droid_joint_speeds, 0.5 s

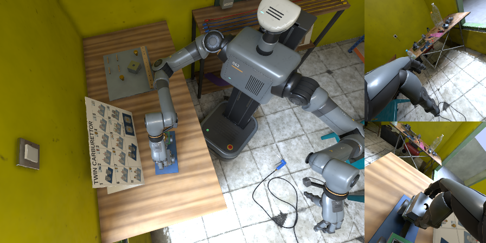R joints 48 44 -38 103 61 -71 8, 628 -79 123, 2 0 -100, 70 72 1, 57, tips 16 7 124, 27 80 125, 6 80 124, -14 43 57. L joints -14 71 34 130 51 -104 64, 423 509 239, 1 0 -100, -64 -77 0, 96, tips 17 13 122, 29 -106 123, 6 -107 125, -18 -107 121. Torso joints 605. Base. Camera 710 148 1064, -27 -28 -92, -65 75 -3

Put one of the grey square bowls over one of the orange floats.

[-0.01, 0.00, 0.00, 0.00, 0.00, 0.00, 0.00, 0.56, 0.000, 0.000, 0.000, 0.000, 0.000, 0.000, 0.000, 0.000, 0.000, 0.000, 0.000, 0.000, 0.00, 0.00, 0.00, 0.00, 0.00, 0.00, 0.00, 0.00, 0.000, 0.000, 0.000, 0.000, 0.000, 0.000, 0.000, 0.000, 0.000, 0.000, 0.000, 0.000, 0.000, 0.000, 0.000, 0.000]
